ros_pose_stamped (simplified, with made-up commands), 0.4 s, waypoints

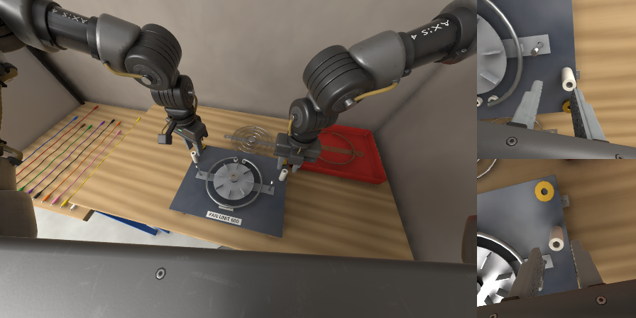R 398 -137 156, 0 0 -100, -18 -98 0, 36. L 448 167 165, 0 -1 -100, 51 86 -1, 35. Base. Head 3 55. Camera 122 4 583, 57 3 -82, 5 -100 0
right_pose: {position: {x: 0.3980, y: -0.1365, z: 0.1555}, orientation: {x: 0.996, y: -0.090, z: 0.000, w: 0.000}}
right_gripper: {position: 0.0362}
left_pose: {position: {x: 0.4477, y: 0.1673, z: 0.1653}, orientation: {x: -0.263, y: -0.965, z: 0.003, w: 0.001}}
left_gripper: {position: 0.0355}
base: {forward: 0.0000, left: 0.0000, turn_left: 0.000}
head: {pan: 0.052, tilt: 0.962}

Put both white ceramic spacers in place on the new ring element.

right_pose: {position: {x: 0.3982, y: -0.1369, z: 0.1552}, orientation: {x: 0.996, y: -0.090, z: -0.001, w: 0.001}}
left_pose: {position: {x: 0.4565, y: 0.1836, z: 0.1542}, orientation: {x: -0.090, y: -0.996, z: 0.002, w: -0.003}}
